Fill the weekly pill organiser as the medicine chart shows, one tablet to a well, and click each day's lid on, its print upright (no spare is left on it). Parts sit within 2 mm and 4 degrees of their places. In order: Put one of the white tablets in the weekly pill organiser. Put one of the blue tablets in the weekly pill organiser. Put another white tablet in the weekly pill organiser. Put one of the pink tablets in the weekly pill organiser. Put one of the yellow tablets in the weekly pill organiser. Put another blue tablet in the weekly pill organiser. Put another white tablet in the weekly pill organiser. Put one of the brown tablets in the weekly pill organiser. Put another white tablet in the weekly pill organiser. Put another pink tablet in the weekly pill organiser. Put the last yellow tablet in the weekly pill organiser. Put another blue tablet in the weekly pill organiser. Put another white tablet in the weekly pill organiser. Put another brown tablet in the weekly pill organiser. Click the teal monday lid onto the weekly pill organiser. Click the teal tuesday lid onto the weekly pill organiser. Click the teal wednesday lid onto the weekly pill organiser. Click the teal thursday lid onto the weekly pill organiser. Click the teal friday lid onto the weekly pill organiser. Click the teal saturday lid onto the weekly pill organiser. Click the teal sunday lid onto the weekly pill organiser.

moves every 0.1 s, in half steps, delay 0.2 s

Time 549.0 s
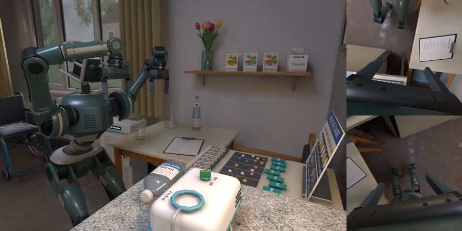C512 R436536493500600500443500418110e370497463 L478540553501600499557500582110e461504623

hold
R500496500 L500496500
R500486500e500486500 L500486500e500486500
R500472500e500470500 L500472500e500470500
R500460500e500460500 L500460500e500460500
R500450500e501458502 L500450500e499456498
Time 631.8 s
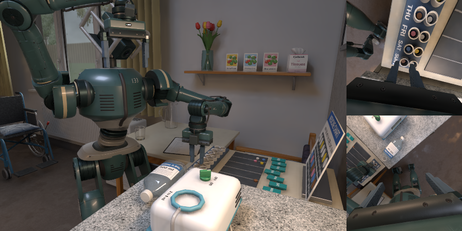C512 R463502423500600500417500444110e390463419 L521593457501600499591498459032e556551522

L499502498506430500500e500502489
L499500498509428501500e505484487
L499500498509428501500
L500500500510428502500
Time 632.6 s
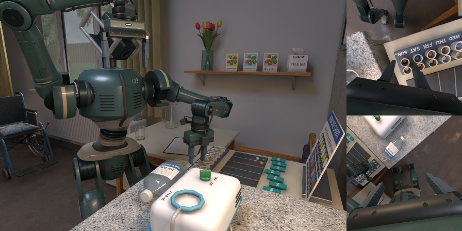C512 R463502423500600500417500443110e390464419 L521592456493599509580500561046e556552519

L500500500508430514500e501498523
L500500500507430517500
L498500501506430519500
L500502500503430523500
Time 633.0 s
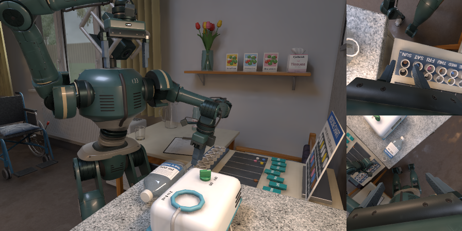C512 R463502423500600500418500443110e390463419 L521592456480598509544501590046e556552522

L499502498499430524500
L499500498497430523500
L500500500493430525500
L500500500487430525500
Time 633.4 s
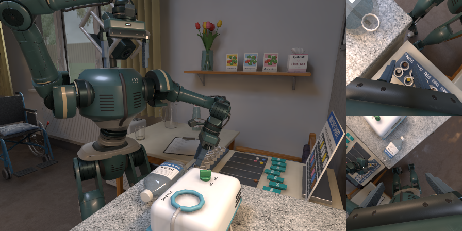C512 R463502423500600500417500444110e390463419 L520592456462592496493502600046e556552532

L500500500484430524500
L500502500480432524500
L499506498476434521500
L499506498478446516500
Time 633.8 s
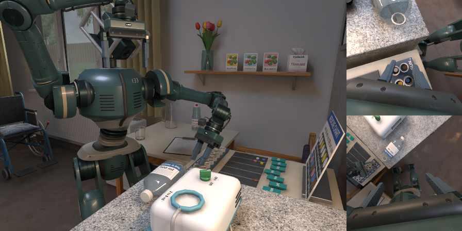C512 R463502423500600500417500444110e390463419 L520592456455581462439503579046e553544554

L499506498483462511500
L501506497490478506500
L500504500494492502500
L500500500
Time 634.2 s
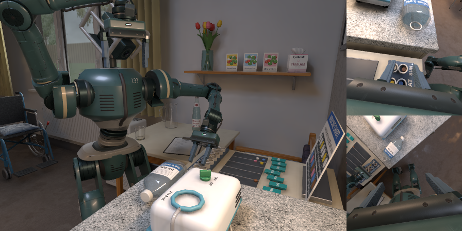C512 R463502423500600500417500444110e390463419 L520593456464570438416504554046e550537562

hold
hold
hold
L499510498
L497520497
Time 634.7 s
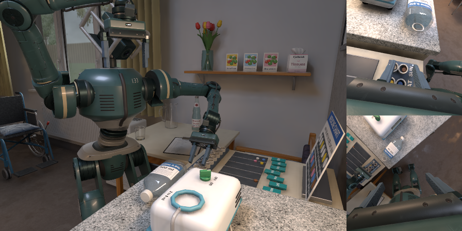C512 R463502423500600500417500444110e390463419 L520594456465568435414504551046e550536563

L497520499
L500512500
L502504499504500498500
L503502501506498498500
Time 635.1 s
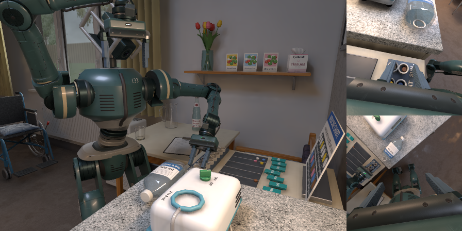C512 R463502423500600500417500443110e390463419 L520597455465568435414504551046e550538562

L504502500507498497500
L503502501507500497500
L502500499
L500496500
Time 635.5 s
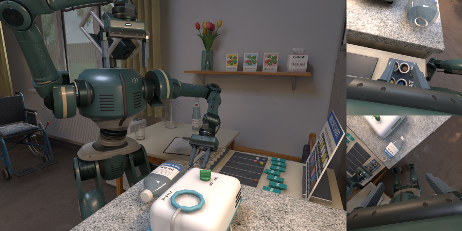C512 R463502423500600500417500444110e390463419 L520597455467571438413504550046e550538562

L500486500
L500476500
L496476502
L489482505498500501500
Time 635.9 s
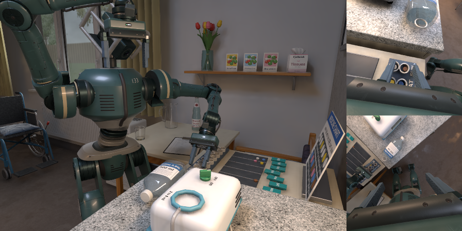C512 R463502423500600500417500444110e390463419 L520595455467572439414503550046e550538562

L474496515496500502500
L463508524494500502500
L473508518
L490504506
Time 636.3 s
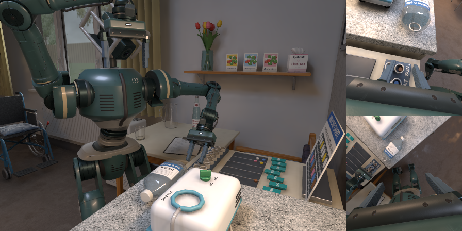C512 R463502423500600500417500444110e390463419 L515593458467570437414504550046e549534564

L498502501
hold
hold
L499512498
L497522497
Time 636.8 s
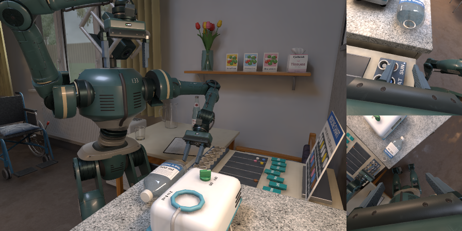C512 R463502423500600500417500444110e390463419 L514594459466570437414504550046e549534564

L497520499
L500510500
L502504499
L504504498502500499500
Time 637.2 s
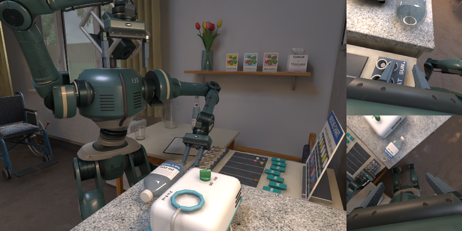C512 R463502423500600500417500444110e390463419 L514597459466570437414504550046e550536563

L506504498
L506502498
hold
L504498498
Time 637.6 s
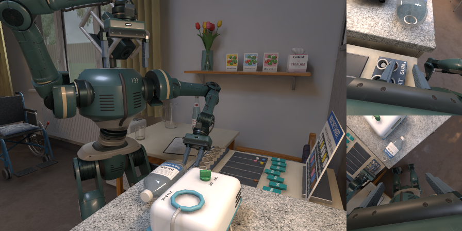C512 R463502423500600500417500444110e390463419 L514597459467570437414504550046e550536563

L502488499
L502476499
L503476501
L508482503
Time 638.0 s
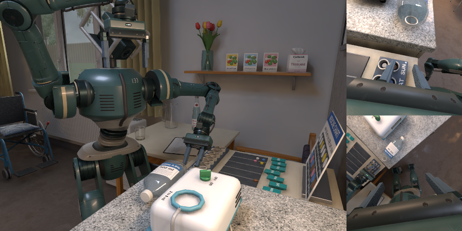C512 R463502423500600500417500444110e390463419 L515596458466570437414504550046e550536563

L528490514
L546498526
L547506528498500501500
L538510523
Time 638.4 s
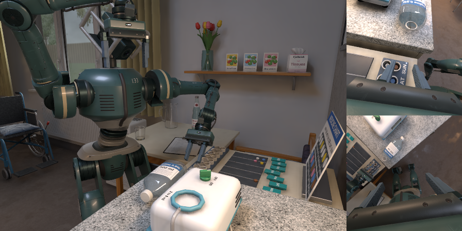C512 R463502423500600500417500444110e390463419 L517592460467570437414504550046e549531565

L521508513
hold
hold
hold
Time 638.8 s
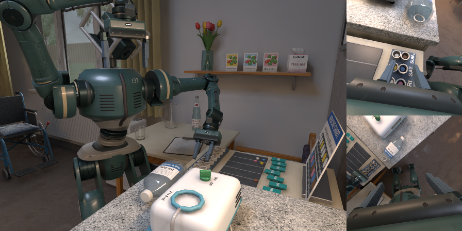C512 R463502423500600500417500444110e390463419 L525594465466569437414504550046e547525568

hold
hold
hold
L499500498
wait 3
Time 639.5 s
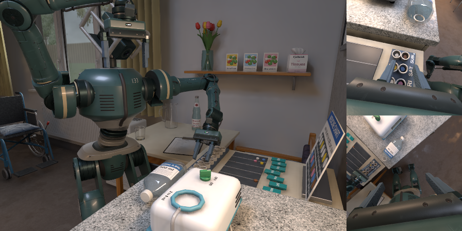C512 R463502423500600500417500444110e390463419 L525594464466570437414504550046e547525568

L497512499
L496522500
L497520499
L500512500
hold
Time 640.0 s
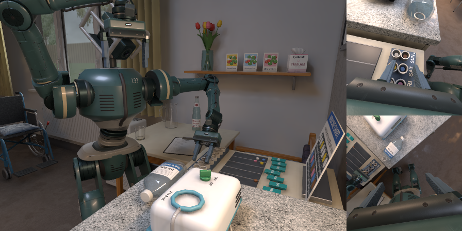C512 R463502423500600500417500444110e390463419 L524596464466570436414504550046e547527567

L502502499503500501500
L504502498
L506502498502500499500
hold
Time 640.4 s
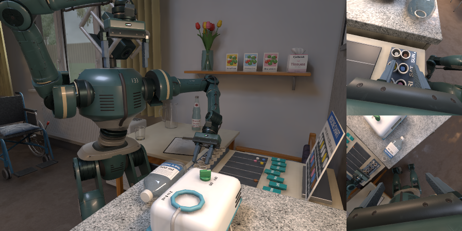C512 R463502423500600500417500444110e390463419 L524597464466570437414504550046e548528567

L504498498
L504488498
L502476499
L501476502
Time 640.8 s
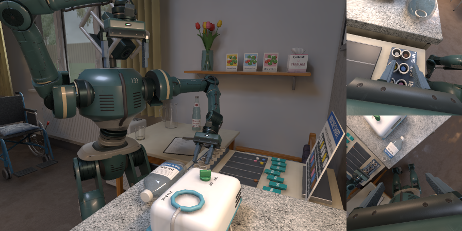C512 R463502423500600500417500443110e390463419 L525597464466570437414504550046e548528567

L503482507
L512492523498500501500
L521498541496500502500
L520506543496500502500
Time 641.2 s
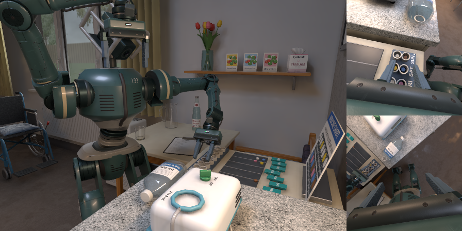C512 R463502423500600500417500444110e390463419 L525593464466570437414503550046e547525568

L516510532
L510508518
hold
hold
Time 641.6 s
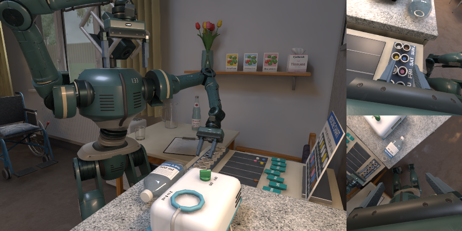C512 R463502423500600500417500443110e390463419 L529594472466568436414504550046e543517572

hold
hold
L497512499498500501500
L495520498
L496518500
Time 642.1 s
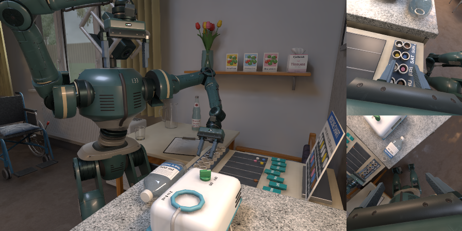C512 R463502423500600500417500443110e390463419 L530595473466568435414504550046e543517572

L498512501
L502506499502500499500
L504502498506500498500
L504502500507500497500
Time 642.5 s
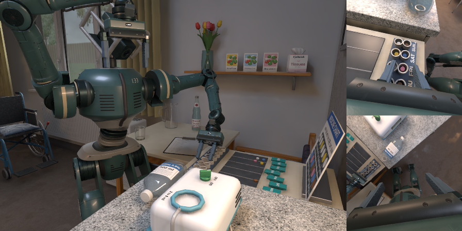C512 R463502423500600500417500444110e390463419 L529597473466568435414504550046e544519571

L504502500506500498500
hold
L502498499
L500486500
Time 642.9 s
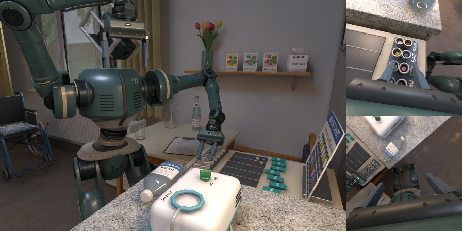C512 R463502423500600500417500444110e390463419 L530598472467571438414504550046e545519571

L500474500
L500466500502502499500
L503466501504506498524
L507472506510518494500
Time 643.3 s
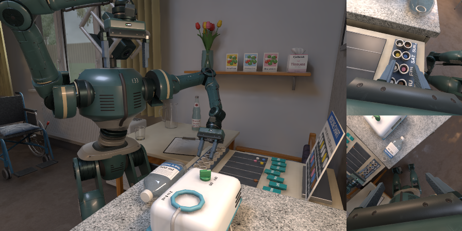C512 R463502423500600500417500444110e390463419 L530593473467571438414504551046e543516572

L510478513521534489500
L516488522527550482500
L520496526527562478500
L521500528523568477500
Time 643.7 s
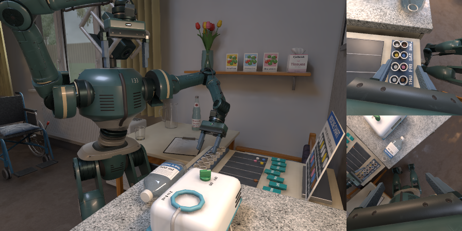C512 R463502423500600500417500444110e390463419 L532588475461582457429503570070e545520570

L521502530517568480500
L521500530513570484500
L519500531511570489500
L519500529507568495500
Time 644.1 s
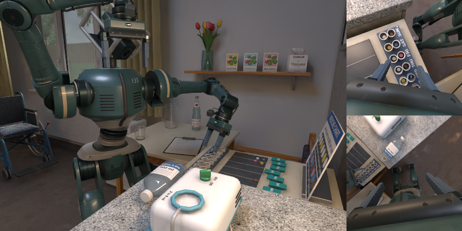C512 R463502423500600500417500443110e390463419 L536588481462591485466501594070e549530565

L519502529506568500500
L519500531507568506500e510528468
L519500531508568510500e511526463
L521500528512568514500e512526456
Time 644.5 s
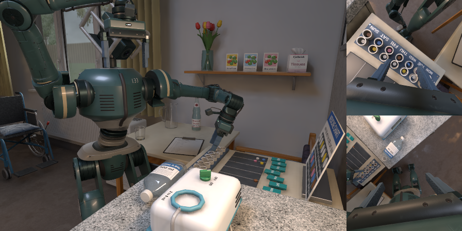C512 R463502423500600500417500443110e390463419 L541588487464593509516497599070e552540558

L520502526516566517500e515510453
L516506524518556516500e517484458
L512510519519544514500e518464464
L511510517518536512500e516462461
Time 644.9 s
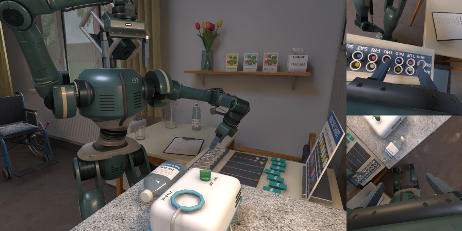C512 R463502423500600500417500443110e390463419 L545588493465587536561492578070e554544549

L511512515515532511500e512468467
L508516514515528509500e508482468
L506514508510518504500e505492476
Le502494490
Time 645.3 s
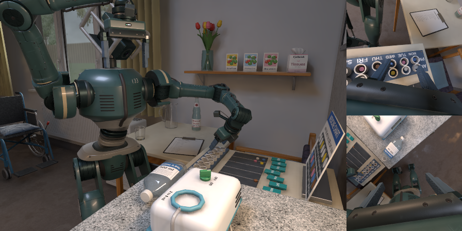C512 R463502423500600500417500443110e390464419 L548591496471578555581489558070e558537541

L500502500
hold
hold
L500502500
L500510500
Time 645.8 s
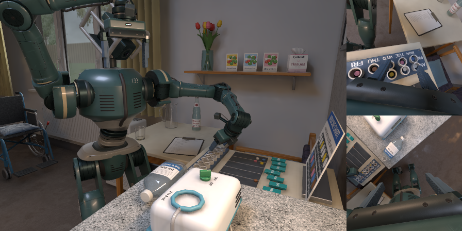C512 R463502423500600500417500444110e390463419 L548592497473576559584488553070e558535538

L501516502501500502500
L499514503
L499510503
L496506506
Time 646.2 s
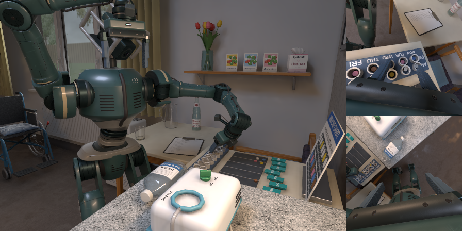C512 R463502423500600500417500444110e390463419 L548595497472576559584489553070e558536538

L493504509
L493502509505500502500
L496502506511500506500
L497502503517498510500e506492467
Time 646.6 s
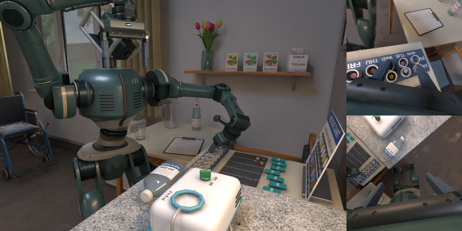C512 R463502423500600500417500443110e390463419 L547595499472575560584489553070e558536539

L497500503521496513500e507478460
L497500503523496514500e506478452
L497500503521498513500e505480450
L499502503514500507500
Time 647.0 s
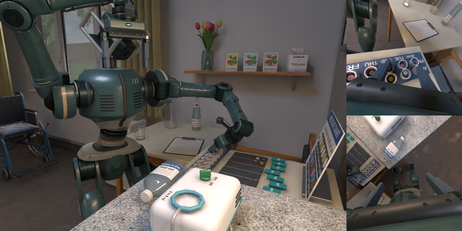C512 R463502422500600500417500443110e390464419 L547595499465564568584489553070e559534533

L499500503e501488487
L499490503493502494500e501476508
L499478503487502490500e498474527
L498480501488500492500e499482522
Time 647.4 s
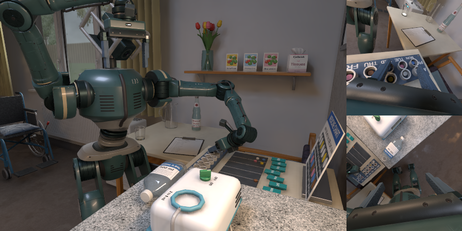C512 R463502423500600500418500443110e390464419 L547595499462557572584489553070e560531526

L499492498492496497476e499492518
L500498500486482493500
L500500500477466486500
L498500501471448477500
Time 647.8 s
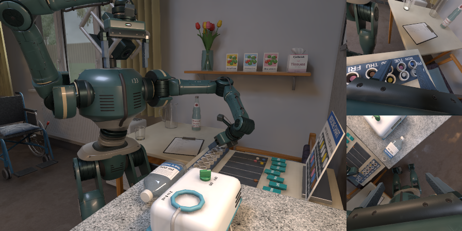C512 R463502422500600501417500444110e390464419 L547592499463567564581489558056e559527534

L498500501471438473500
L497500499475434471500
L497500499480432474500
L497500499485432480500
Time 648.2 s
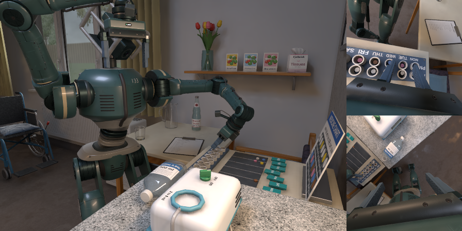C512 R463502423500600500417500443110e390464419 L546592499456583535552492585046e556527549

L498500501489432485500
L498500501494434490500
L498500501496432495500
L496500500495432504500e457516553
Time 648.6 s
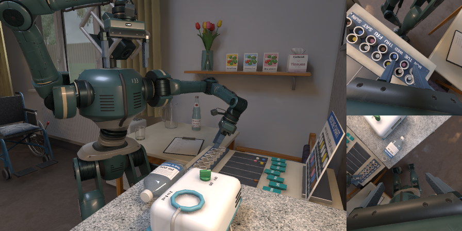C512 R463502423500600500417500444110e390464419 L546592499459591503503498600046e548530567

L496500500493432509500
L497502499488432514500
L498502501484432518500e440522553
L496506502477434523500
